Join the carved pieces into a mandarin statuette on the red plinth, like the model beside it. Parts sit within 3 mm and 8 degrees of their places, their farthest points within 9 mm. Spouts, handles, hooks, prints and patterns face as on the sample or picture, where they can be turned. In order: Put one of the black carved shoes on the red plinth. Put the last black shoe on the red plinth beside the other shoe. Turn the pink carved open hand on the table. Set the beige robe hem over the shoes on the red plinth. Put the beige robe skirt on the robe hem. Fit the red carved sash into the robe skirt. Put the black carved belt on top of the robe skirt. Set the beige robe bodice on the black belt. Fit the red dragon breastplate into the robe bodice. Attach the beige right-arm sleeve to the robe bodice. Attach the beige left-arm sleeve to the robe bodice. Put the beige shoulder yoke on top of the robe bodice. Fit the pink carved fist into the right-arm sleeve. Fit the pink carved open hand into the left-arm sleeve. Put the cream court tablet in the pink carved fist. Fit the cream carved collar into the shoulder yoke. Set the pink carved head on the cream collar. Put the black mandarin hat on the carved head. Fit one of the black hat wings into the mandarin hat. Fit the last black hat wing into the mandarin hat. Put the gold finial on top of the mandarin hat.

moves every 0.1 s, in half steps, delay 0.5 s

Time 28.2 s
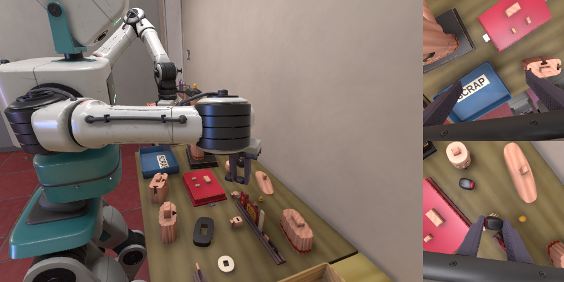C524 R529609415510598518591499458037e510526331 L466588449500600500492500400128e430480500

R442520504499462502500
R473528503502484501500
R491522500502496501500
hold
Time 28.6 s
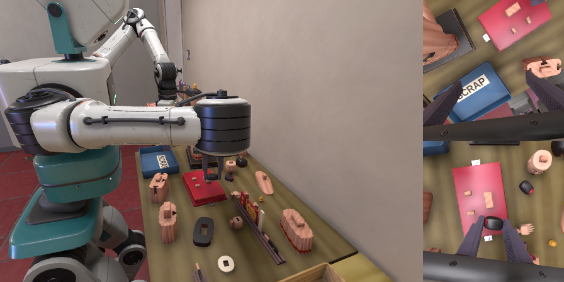C524 R504608416498598520599499512037e510526329 L466588449500600500492500400128e430480500

hold
hold
R501504503
R501508503
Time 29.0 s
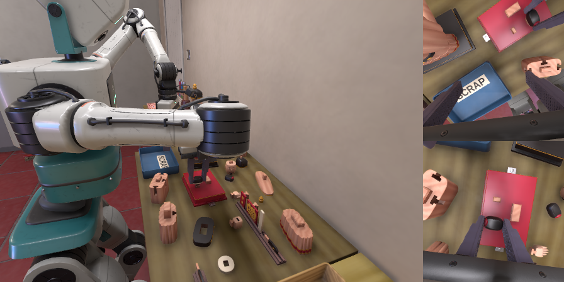C524 R493612417493598519594500535037e510529333 L466588449500600500492500400128e430480500

R501508503500498500500
R501508503
R501510503e501496503
R500510500
R500510500
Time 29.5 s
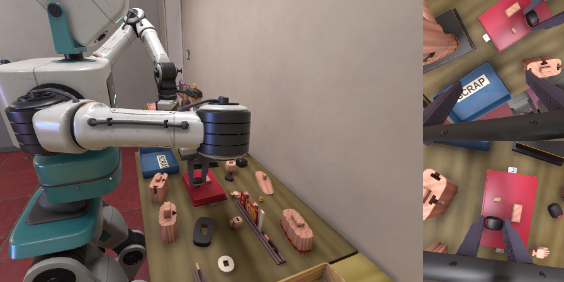C524 R493613417493598519594500535037e510529332 L466588449500600500492500400128e430480500

R500514500
R502520501
R502522501
R502512501
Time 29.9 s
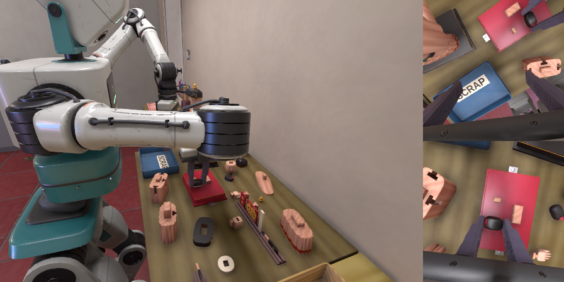C524 R494615418493598519593500536037e510530333 L466588449500600500492500400128e430480500

R503504499
hold
hold
hold
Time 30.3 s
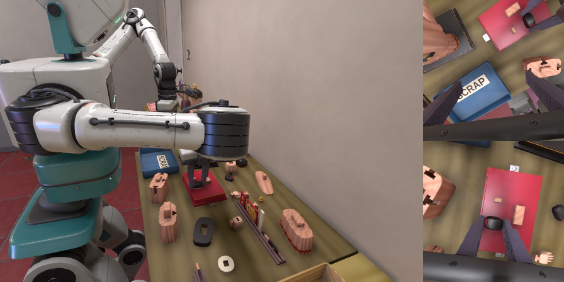C524 R493618418493598519593500536037e510531334 L466588449500600500492500400128e430480500

R502504501500500500510 L500500500500500500482
R502504501500500500509
hold
R500502500
hold
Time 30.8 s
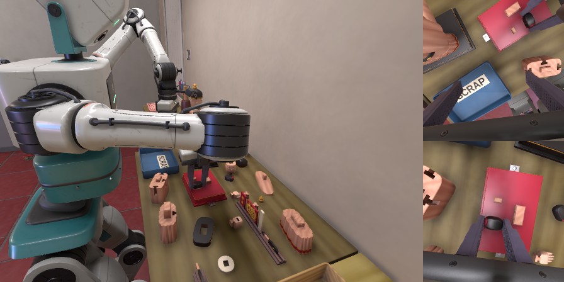C524 R493618418493598519593500536037e510531334 L466588449500600500492500400128e430480500

hold
R500490500 L497500505e496508511
R500476500 L491502516e489520528
R509464508498494499500 L477504536e471534550
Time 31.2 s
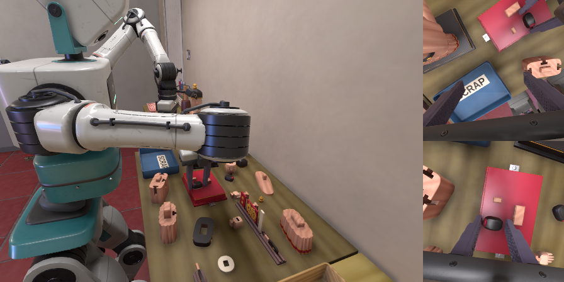C524 R494618418493598519593500536046e510531334 L466588449500600500492500400110e430480500

R528458520495484497500 L464504555e449550574
R543464534493476496500 L457504568500498500500e430564582
R553482540491470495500 L454506573e418572580
R560496541490466494500 L461506561e426566561
